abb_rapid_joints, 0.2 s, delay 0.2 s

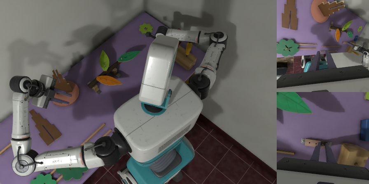R joints 79 66 -94 99 -97 77 -156, 446 -369 30, 0 0 -100, 18 -98 0, 20. L joints 76 62 -44 103 -60 107 -99, 385 241 312, -10 -50 -86, 52 -76 39, 24. Torso joints 382. Base. Camera -269 353 1422, 38 -31 -87, -60 -80 2
T_ROB_R: MoveAbsJ [79.0,65.8,-93.6,98.9,-96.8,77.1,-156.3], vmax, fine, tool0;
T_ROB_R: g_MoveTo 19.8;
T_ROB_L: MoveAbsJ [76.3,62.4,-43.6,103.4,-60.5,107.0,-98.7], vmax, fine, tool0;
T_ROB_L: g_MoveTo 23.8;
Set_torso [382.1];
Set_base [0.0,0.0,0.0];

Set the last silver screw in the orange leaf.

T_ROB_R: MoveAbsJ [79.0,65.8,-93.6,98.9,-96.8,77.2,-156.3], vmax, fine, tool0;
T_ROB_R: g_MoveTo 0.0;
